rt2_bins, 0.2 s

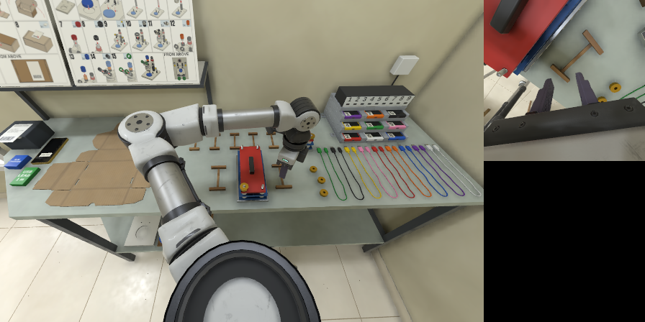R 620 -147 86, 0 1 -100, 87 -50 -1, 40. Base. Head 0 50. Camera 247 0 576, 64 0 -77, 0 -100 0

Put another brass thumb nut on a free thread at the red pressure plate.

0 144 93 119 129 128 200 162 128 128 128 128 128
